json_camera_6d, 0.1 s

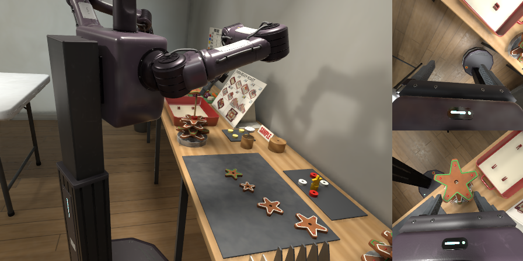R 42 -182 1143, -53 70 48, 33 -35 88, 78. L -281 -300 1355, -10 91 40, 72 35 -61, 110. Base. Camera 555, 10 -91 -40
{"right": {"position": [0.042, -0.182, 1.143], "rotation": [-0.782, -0.622, 0.044, 0.330, -0.352, 0.876], "gripper": 0.078}, "left": {"position": [-0.281, -0.300, 1.355], "rotation": [0.690, -0.228, 0.687, 0.717, 0.346, -0.605], "gripper": 0.110}, "base": [0.000, 0.000, 0.000]}

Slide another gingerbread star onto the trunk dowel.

{"right": {"position": [0.043, -0.178, 1.144], "rotation": [-0.781, -0.623, 0.044, 0.330, -0.351, 0.876], "gripper": 0.074}, "left": {"position": [-0.281, -0.300, 1.355], "rotation": [0.690, -0.228, 0.687, 0.717, 0.347, -0.605], "gripper": 0.110}, "base": [0.000, 0.000, 0.000]}
